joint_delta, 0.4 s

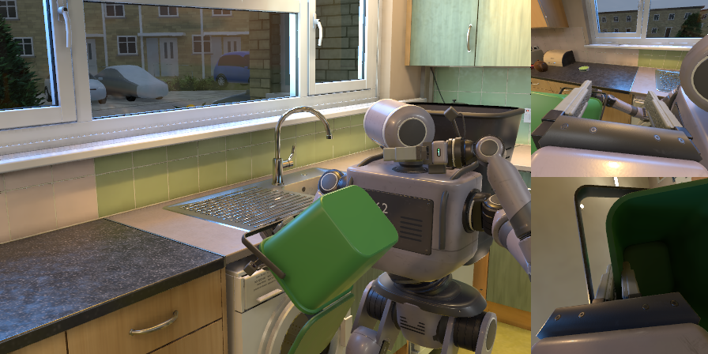R joints 32 4 -18 97 -61 28 31, 540 -35 204, 42 68 60, -4 67 -74, 14. L joints 75 41 -15 132 -81 65 10, 304 83 343, 30 -95 -10, -94 -27 -20, 94. Torso joints 301. Camera 1486 739 586, -73 -65 -21, -66 75 -1

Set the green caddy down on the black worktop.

R662558438364486584557486 L500500500501500500501500
